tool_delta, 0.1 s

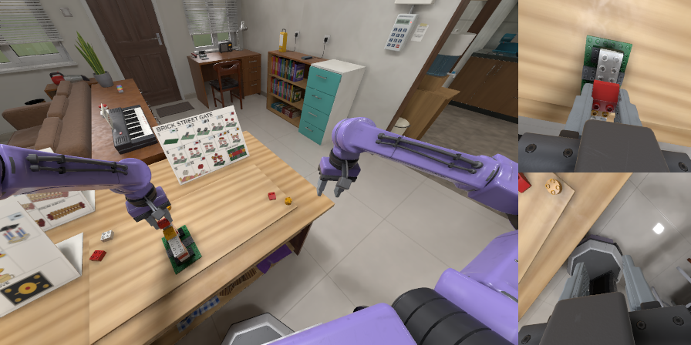R 221 431 351, 0 100 0, 100 0 -9, 45. L -316 509 291, 0 100 0, 79 0 62, 31. Base. Camera 672, 0 70 71, 100 0 0

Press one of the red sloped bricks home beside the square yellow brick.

R500500500 L500500503500500500469 B500500500
